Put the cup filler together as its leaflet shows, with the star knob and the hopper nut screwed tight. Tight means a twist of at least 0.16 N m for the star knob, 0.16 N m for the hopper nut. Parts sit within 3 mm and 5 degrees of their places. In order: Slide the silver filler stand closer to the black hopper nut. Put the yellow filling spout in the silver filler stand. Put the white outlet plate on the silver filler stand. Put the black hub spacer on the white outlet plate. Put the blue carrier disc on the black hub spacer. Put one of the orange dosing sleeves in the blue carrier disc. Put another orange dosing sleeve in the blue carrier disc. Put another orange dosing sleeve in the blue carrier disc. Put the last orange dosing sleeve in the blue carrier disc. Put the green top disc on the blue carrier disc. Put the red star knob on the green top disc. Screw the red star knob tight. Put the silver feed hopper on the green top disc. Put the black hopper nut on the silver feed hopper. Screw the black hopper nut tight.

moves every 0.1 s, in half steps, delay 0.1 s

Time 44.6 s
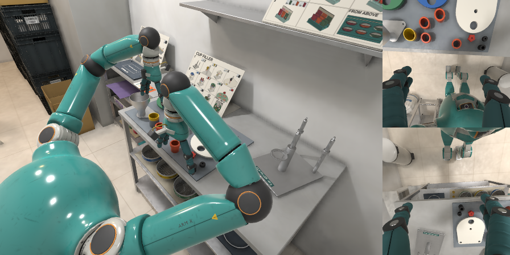C538 R491617366500600500435500576126t500425646i512574647m488574647e532595315 L465611438501600500565499424126t500575645i512426647m488426647e403588459

hold
R500496500 L500496500
R499486498e498486497 L499484498e499486498
R497472499e495470496 L498470497e498472497
R497458499502500499500e494458494 L498458497502500499500e496460493
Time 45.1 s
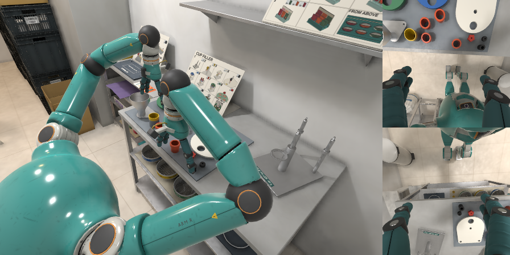C538 R491613366500600501435500576126t500425646i512574647m488574647e532591314 L465607438501600500565499424126t500575645i512426647m488426647e403585459

R499450498e491454496 L497450499e497456492
R499444498e489450497 L497442499e497450488
R499448498e491452496 L500448500501500497500e496452490
R499454498502500499500e491454494 L499454498e496456493
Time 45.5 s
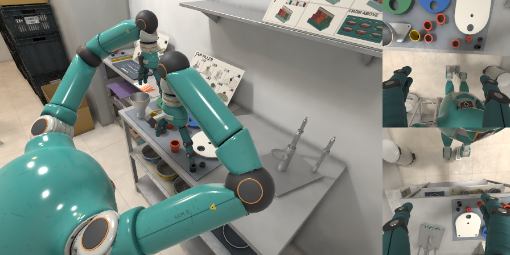C538 R491602365501600501435500576126t500425646i512574647m488574647e530581313 L465595437502600501565499424126t500575645i512426647m488426647e402574456

R499458498e491456494 L499456498e496456493
R499458498e490454492 L499456498e496454490
R499456498e488454491 L499456498e495454489
R497456499501500497500e489456493 L497456499e494456487
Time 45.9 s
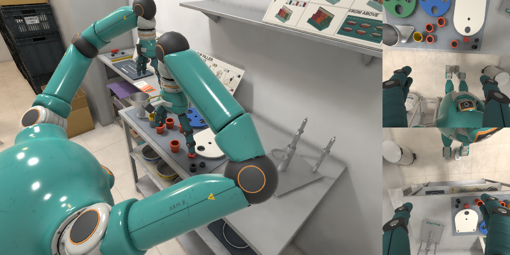C538 R490592365501600502435499576126t500425646i512574647m488574647e528571311 L464585437502600501565499424126t500575645i512426647m488426647e401564454

R497458499e487458494 L497458499502500499500e494456487
R500460500e486458490 L499460498e494458487
R502460499e484458486 L500458500e495458484
R500464500e482460486 L500462500e496460482
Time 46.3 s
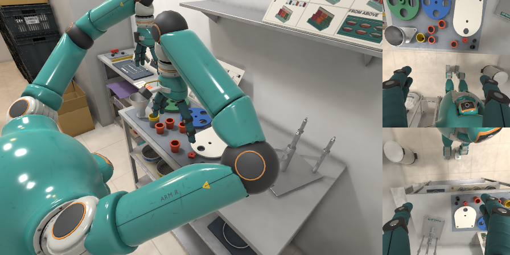C538 R490583365503600502435500576126t500425646i512574647m488574647e524562309 L464575437503600502565499424126t500575645i512426647m488426647e400555451

R500470500e483466487 L501472502e496468479
R504472502498500501500e479468485 L504476502498500501500e498470478
R505482504499500503500e474470481 L505484504498500501500e495472473
R506498506498500504500e485488488 L507502507498500504500e500486481
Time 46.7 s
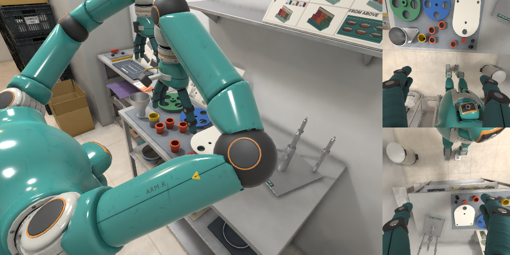C538 R491577365501600501435500576126t500425646i512574647m488574647e520555306 L465570437502600501565499424126t500575645i512426647m488426647e399548446

R506506506 L507510507
L506516506
R501494502
hold
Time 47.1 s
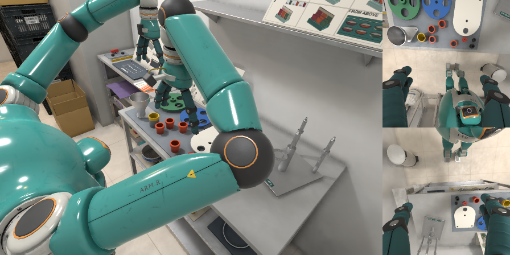C538 R492579366500600500435500576126t500425646i512574647m488574647e519556306 L466572439500600499565500424126t500575645i512426647m488426647e400549446

E500528
hold
hold
hold
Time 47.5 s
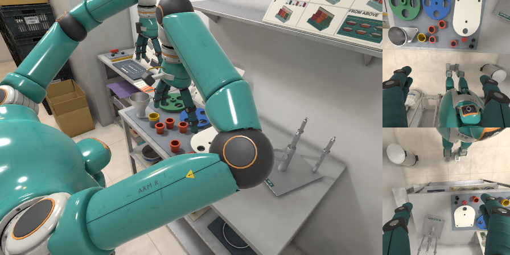C538 R492578366500600500435500576126t500425646i512574647m488574647e519555306 L466572438501600500565500424126t500575645i512426647m488426647e399548445

hold
hold
R499498498t500501500i500499500m500499500 L497498502500498500500
Rt500509500i500491500m500491500 L480500517500488500500e474490504
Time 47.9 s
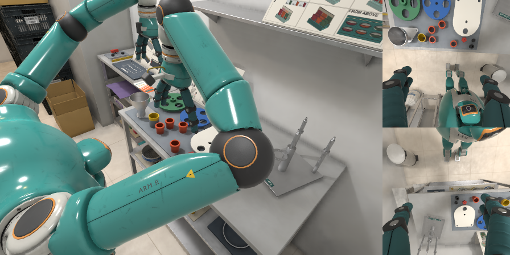C538 R491578366500600500435500576126t500425646i512574647m488574647e519555306 L465571438501600500565500424126t500575645i512426647m488426647e399548445

Rt500512500i500488500m500488500 L462502533501478502500e448478504
Rt500511500i500489500m500489500 L446502543503470501500e435474505
Rt500508499i500490499m500490499 L440506547503466501500e433480506
Rt500507500i500489500m500489500 L439512550503464501500e429482504
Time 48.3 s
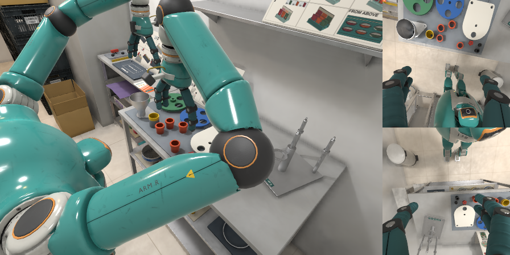C538 R491578366500600500435500576105t500438646i512560647m488560647e519555306 L455573447500600501580501439126t500575645i512426647m488426647e387544447

Rt500506500i500489500m500489500 L441512549503464501500e434488503
Rt500506500i500488500m500488500 L439518550501464502500e444506511
Rt500507500i500489500m500489500 L441520549503464501500e447514514
Rt500507500i500489500m500489500 L441522549504464502500e447512509
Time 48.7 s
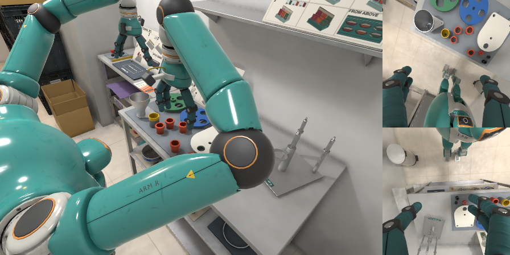C538 R492578366500600501435500576084t500446646i512546647m488546647e519555306 L442577458499600502593502463126t500575645i512426647m488426647e373544449

Rt500508500i500488500m500488500 L442526547504464502500
Rt500509500i500488500m500488500 L442526547503464501500
Rt500509500i500488500m500488500 L442528547504464500500
Rt500509500i500488500m500488500 L442530547506464501500
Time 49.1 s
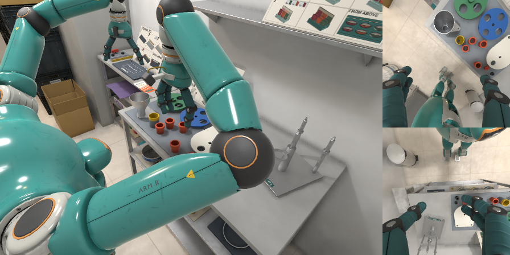C538 R492578366500600501435500576061t500455646i512533647m488533647e519555306 L430583468497600504599503490126t500575645i512426647m488426647e362548451

Rt500509500i500488500m500488500 L442530547504464502500
Rt500512500i500489500m500489500 L444528546503466501500
Rt500512500i500494500m500494500 L443528549504466500500
Rt500512500i500496500m500496500 L442528547504464500500
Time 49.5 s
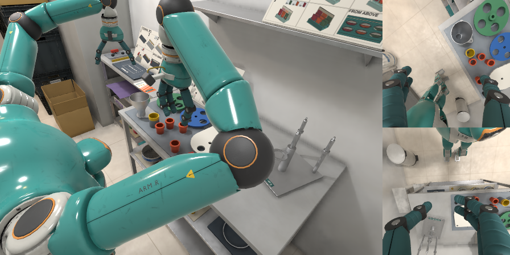C538 R492578366500600501435500576037t500468646i512521647m488521647e519555306 L417589479496600506599503517126t500575645i512426647m488426647e353553451

Rt500512500 L442528547504464500500
Rt500508498i500492498m500492498 L442530547506464501500
Rt500503500i500499500m500499500 L442530547506464501500e469514496
Rt500502500 L444530546504464500500e471512492
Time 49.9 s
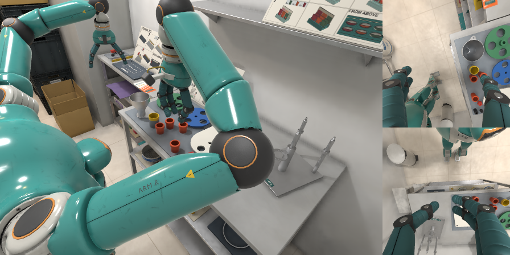C538 R491578366500600501435500576022t500478645i512517646m488517646e519555306 L406595488494600507592503540126t500575645i512426647m488426647e347556451

L444528546506466499500
Rt500502500 L449528543504470500500
Ri500501500m500501500 L458522535504474500500
L475512520503484501500
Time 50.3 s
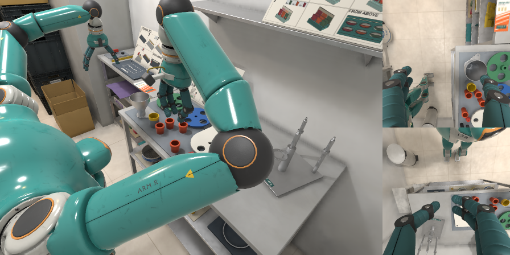C538 R491578366500600501435500576022t500480646i512519647m488519647e519555306 L394602499492599509578501563126t500575645i512426647m488426647e340560450

hold
hold
hold
hold
